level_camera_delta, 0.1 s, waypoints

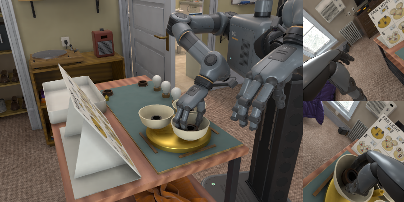R 116 436 751, -3 100 -3, -84 -5 -54, 44, tips 16 16 123, 26 76 125, 6 77 124, -14 43 56. L 217 241 473, 0 100 0, 88 -1 47, 96, tips 17 13 122, 29 -106 123, 6 -107 125, -18 -107 121. Camera 518, -1 41 91, 100 3 0

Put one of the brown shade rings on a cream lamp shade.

R500496499500528500486t502520496i499490498m500490497r500500500 L501500500500500500500
